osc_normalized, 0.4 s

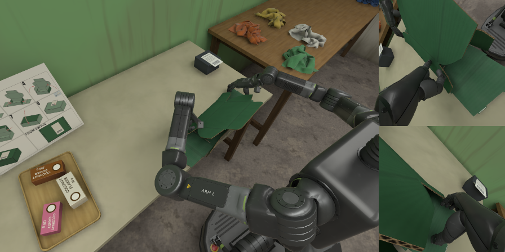R 594 -241 796, 1 1 -100, 89 46 2, 81, tips 12 -4 124, 22 90 125, 4 94 125, -13 94 122, -28 94 107. L 533 165 832, 13 40 -91, -12 92 38, 0, tips 38 -83 86, 19 -151 87, 5 -41 64, -10 -38 58, -21 -38 55. Base. Camera 62 534 1644, 46 -40 -79, -55 -83 10

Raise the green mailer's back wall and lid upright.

[0.000, 0.000, 0.000, 0.000, 0.000, 0.000, -0.61, 0.000, 0.000, 0.000, 0.000, 0.000, 0.000, 0.000, 0.000, 0.000, 0.000, 0.000, 0.000, 0.000, 0.000, 0.000, 0.000, 0.000, 0.000, 0.000, 0.000, 0.000, 1.00, 0.000, 0.000, 0.000, 0.000, 0.000, 0.000, 0.000, 0.000, 0.000, 0.000, 0.000, 0.000, 0.000, 0.000, 0.000, 0.000, 0.000, 0.000]
